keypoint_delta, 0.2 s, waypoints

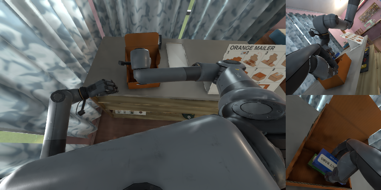R -2 450 410, 2 100 4, 21 -4 98, 50, tips 17 12 123, 26 78 124, 6 78 124, -15 79 121. L -158 468 277, 61 73 32, -66 69 -31, 0, tips 16 -41 123, 24 -52 125, 6 -51 125, -13 -51 121. Base. Head -14 62. Camera 1353, 0 88 47, 100 0 0

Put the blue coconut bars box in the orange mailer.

R499510513503500515497501486t501515498i500492499m500495499r500499500 L500500500t501498499i500502499m500501500r500500500 B500500500
